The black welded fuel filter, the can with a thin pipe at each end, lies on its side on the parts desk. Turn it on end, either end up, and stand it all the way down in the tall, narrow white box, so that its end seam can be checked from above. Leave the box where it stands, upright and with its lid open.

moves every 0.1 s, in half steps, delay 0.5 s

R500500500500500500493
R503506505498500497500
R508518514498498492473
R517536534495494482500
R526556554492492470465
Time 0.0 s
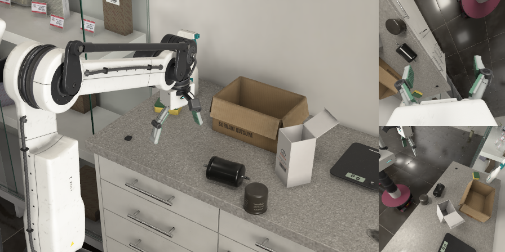C533 R490734600498600505421501439126e435632491

R530568573489490460500
R529572587490488453468
R522572596491486452500
R518572600493486451474
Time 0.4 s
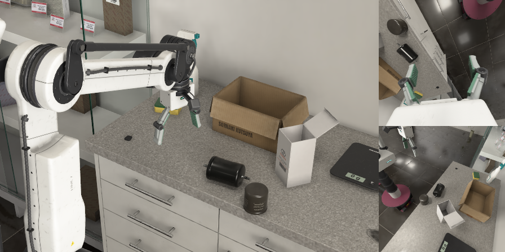C533 R491735602501600504421503438107e436632492

R511576604496486452500
R506580604498486455500
R502584602499486457500
R500590598500486459500
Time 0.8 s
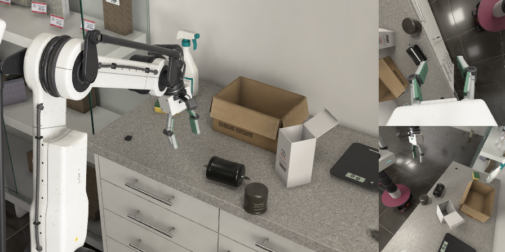C533 R496747614523597499428516433064e440635505

R498596593502486462500
R498598586502486467500
R499586572503488473500
R498568554503492480500
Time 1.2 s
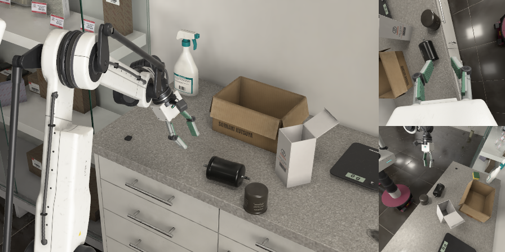C533 R498760631548588499440532427044e442641526

R497542531
R497522515500498496500
hold
hold
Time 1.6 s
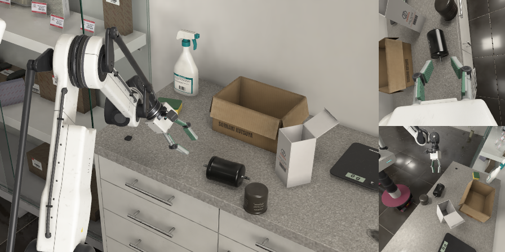C533 R498776647566575503454544423044e442653547

R500500500
hold
R503502501
R510514506
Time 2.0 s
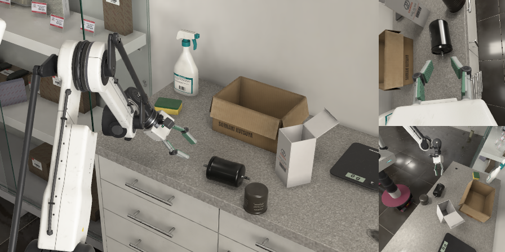C533 R498783652571570506459547422044e441662557

R522528511
R535548517
R544562521500498500497
R549568518
R547568515502498499492
R540556510
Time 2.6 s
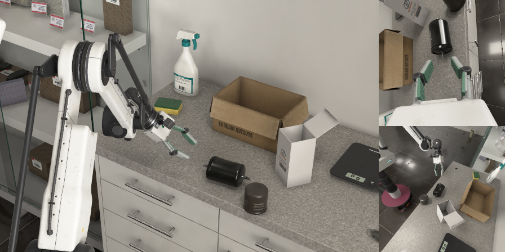C533 R498784653571570506460547422044e441662558

R532544505500500500500
R524530502
R514518501
R507510501
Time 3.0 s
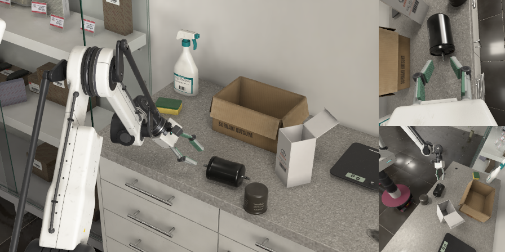C533 R505793656571570506460547421041e445669564

R503504501
hold
R500500500500500500465
hold
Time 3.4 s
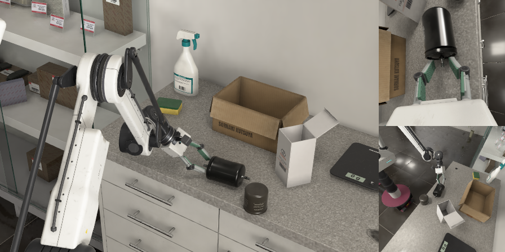C533 R511802657571570506460548421036e449675569

hold
hold
hold
hold
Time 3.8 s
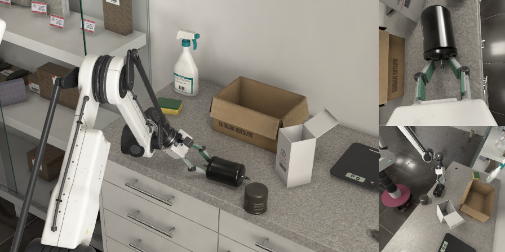C533 R512803657571570506460547421036e450676569

hold
hold
R502492499500504500500
R504484500499508503500
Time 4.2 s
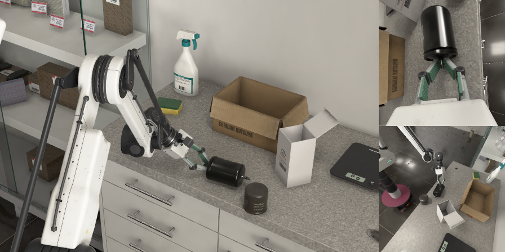C533 R512803657571570506460547421011e450676569

R510468497495514507500
R515454494488518511500
R522442490479518516500
R529436486472516520500
R537434484464508522500
R546436479459498525500
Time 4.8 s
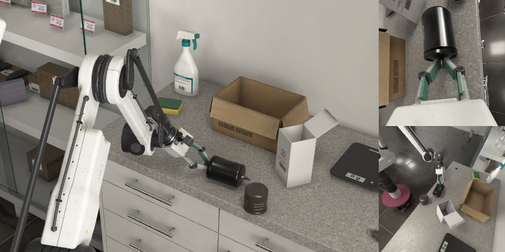C533 R512801657571571504458547422010e450676569

R554436474459488525500
R558432472462480522500
R550420474474478515500
R536406482484482509500
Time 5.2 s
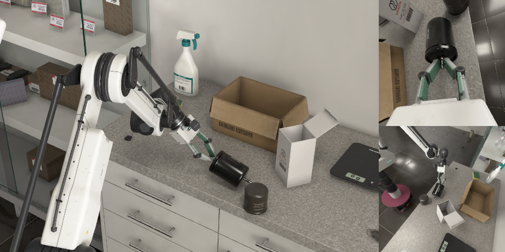C533 R516792655563577488446532422010e452673566

R521398488493488504500
R510398494
R505416497
R502440499
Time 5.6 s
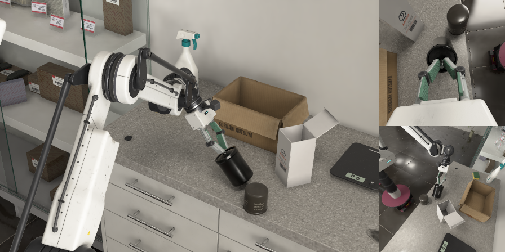C533 R525781651553581474449506414010e457672564

R502466499
hold
R500494500
hold
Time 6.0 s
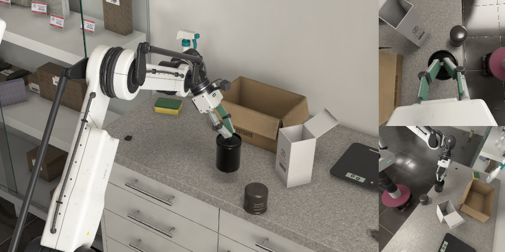C533 R529764649552581474455500411010e458665557

hold
hold
R501490502501494502500
R502478503502486503500
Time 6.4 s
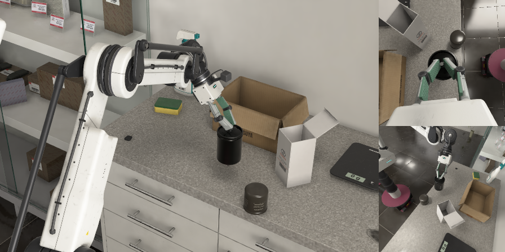C533 R529758649552581474455500411010e457663554

R503456505503470505500
R505436509502456508500
R509418516503440510500
R513406523501430511500
R519402533501424511500
R524404542500424512500
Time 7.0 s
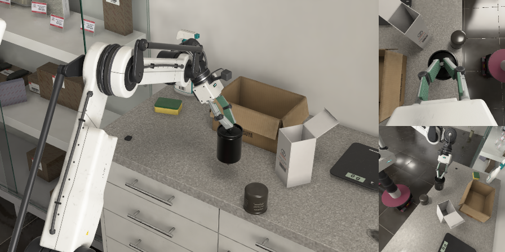C533 R529757649552582476458500409010e457661553

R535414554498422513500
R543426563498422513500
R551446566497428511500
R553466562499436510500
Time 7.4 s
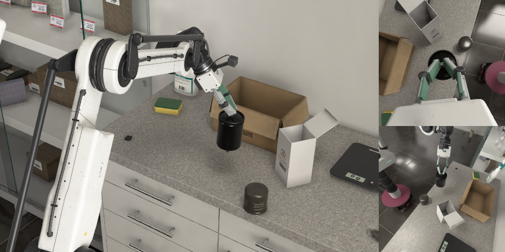C533 R531745652552585493488500401010e455653543

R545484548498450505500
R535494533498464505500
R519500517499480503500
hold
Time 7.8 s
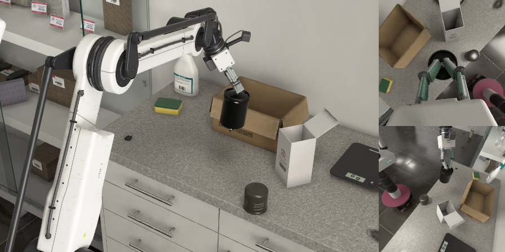C533 R536730660544589514532499405010e456650537

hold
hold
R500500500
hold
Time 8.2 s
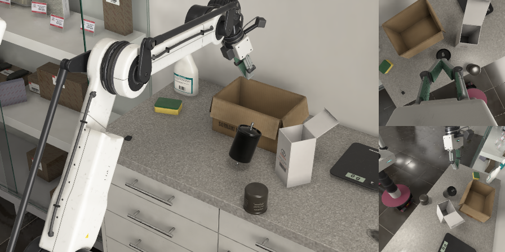C533 R544725668533591525560500420000e463654541

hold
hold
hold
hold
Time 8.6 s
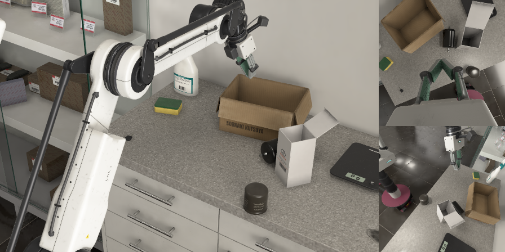C533 R545726669531591526563500423000e464655542

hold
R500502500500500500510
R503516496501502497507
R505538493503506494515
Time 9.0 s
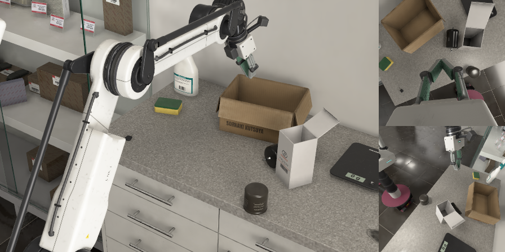C533 R545725669531591526563500422000e464655542

R509574483507510484500
R511604478511514478523
R509628472513518474500
R508638470515518473511
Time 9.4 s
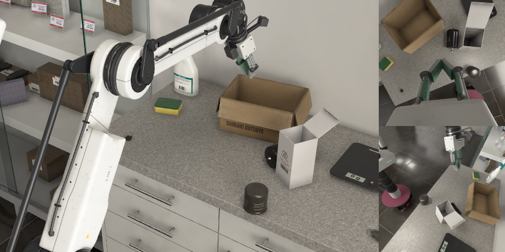C533 R545726669532591526563500422001e464655542

R508644473517516472500
R509644474518514474500
R513642481517512477500
R514634485516510479500
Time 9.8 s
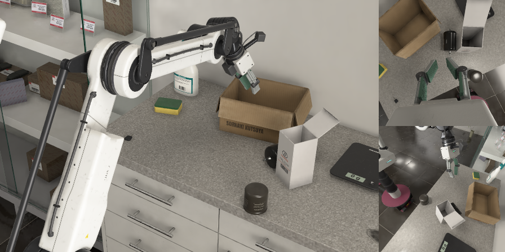C533 R546739667541587528558498419028e462654541

R513610490512508484500
R509580495508504491500
R505544497504502495500
hold
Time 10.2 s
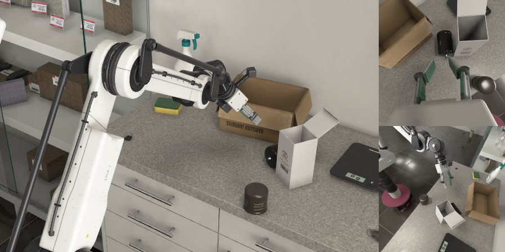C533 R548763662557576532550498413034e462656544

hold
R500502500
hold
hold
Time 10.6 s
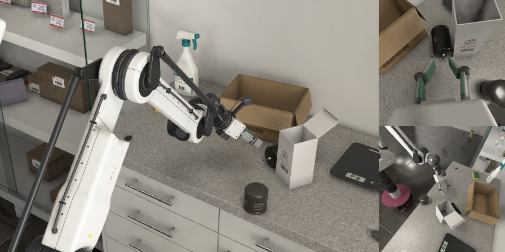C533 R550781661565568534547500411034e466664552

R507514505
R514530508
R527554515
R533568518500500500496
R539574520
R540570521500498500491
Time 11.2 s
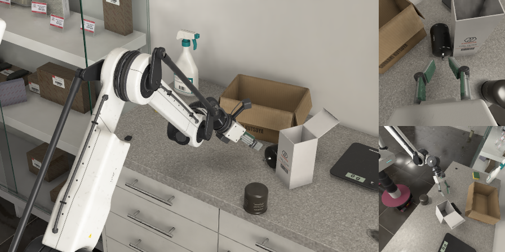C533 R550783661566567534546500411034e467666554

R536560519
R529546516
R522532511
R514518508
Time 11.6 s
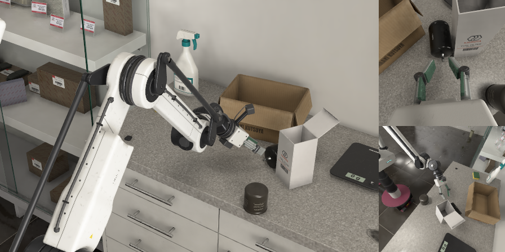C533 R554790662566567534546500411033e470671558

R506510503
hold
R500502500500500500497
R500500500500500500476
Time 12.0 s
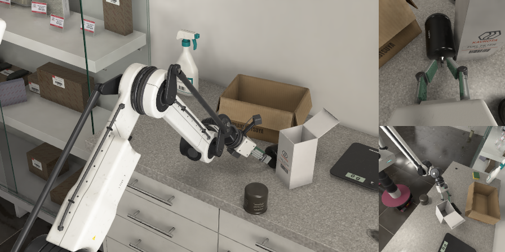C533 R560801666565567535547500412025e475681563

hold
hold
hold
hold
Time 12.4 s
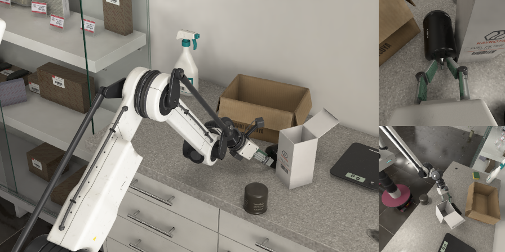C533 R562803667565567535547500412025e476683564

hold
R499492503500504500500
R499484507498506501500
R496470514497510504500
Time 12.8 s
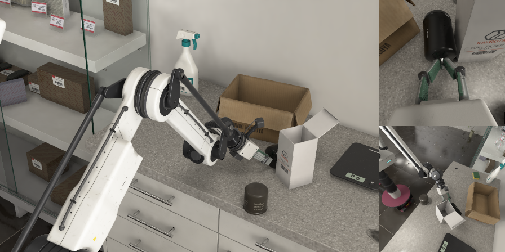C533 R562803667565567535547500412010e476683564

R496458521496514509500
R497446527493518516500
R501440530491518521500
R502438529490516524500
R506438527491514526500
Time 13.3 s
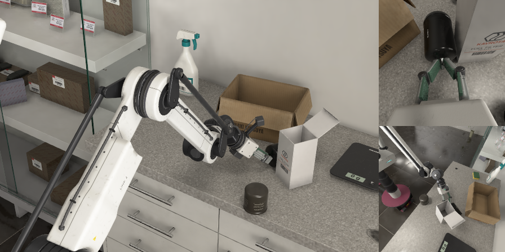C533 R562802667566568533545500411010e476683564

R508440523491510526500
R513444518492508523500
R515450514495504519500
R515456510496502514500
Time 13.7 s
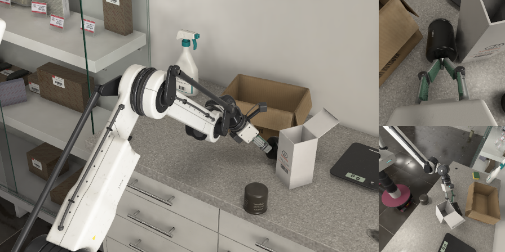C533 R561793672562575523536500407010e474682564

R514462508
R511466508
R511470508
R510474506500500500500
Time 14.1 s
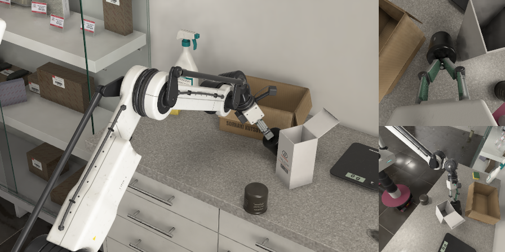C533 R563783676551585516530500405010e475682564

R509480504
R505486504
R501490502
R500494500
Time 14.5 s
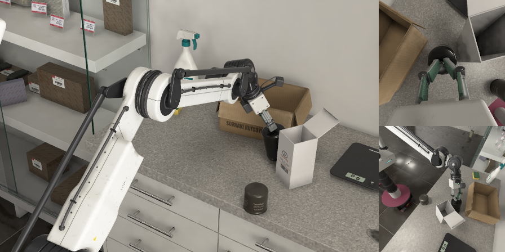C533 R565777677547587514529500404010e477683564

hold
hold
hold
R500492500
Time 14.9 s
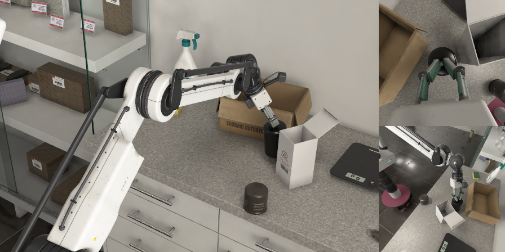C533 R567774678546587514529500404010e477683564

R501482502499500503500
R499462503497494506500
R499446503495490512500
R499424503494484517500
R499410503493480520500
R499398503495484516500
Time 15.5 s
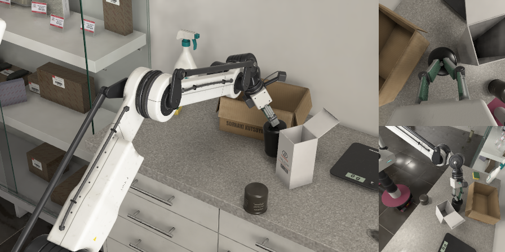C533 R567773678547587514529500404010e477683563

R499392503
R500388500
R503388494
R510390481
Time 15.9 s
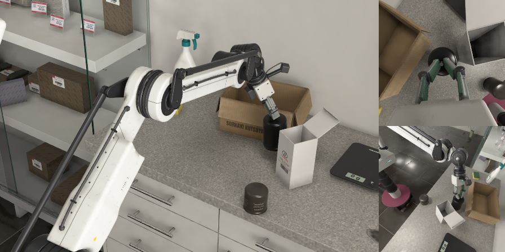C533 R566765679540590514534499406010e478682562

R516396468
R526412449
R535430432503500498500
R542454416510500497500
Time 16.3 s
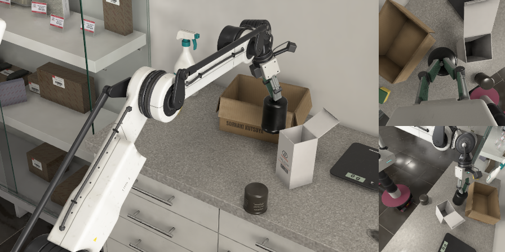C533 R566747679532594514540500409010e479681561

R544476411515500494500
R540498413517500493500
R536512422517500493500
R529526438515500494500
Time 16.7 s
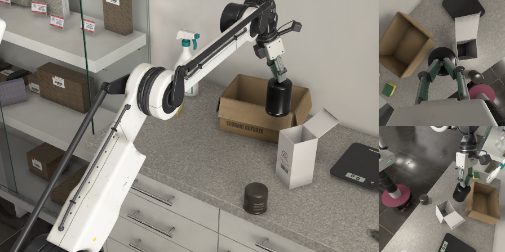C533 R569730674533593515541500409010e479677558

R524534452511500496500
R516540468508500498500
R511542478
R505538488
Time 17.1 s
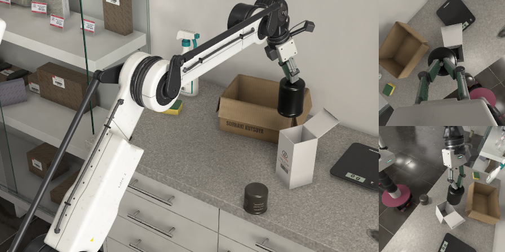C533 R576724660535591521541506409010e477663544

R502534495
R500526500
R500518500
hold
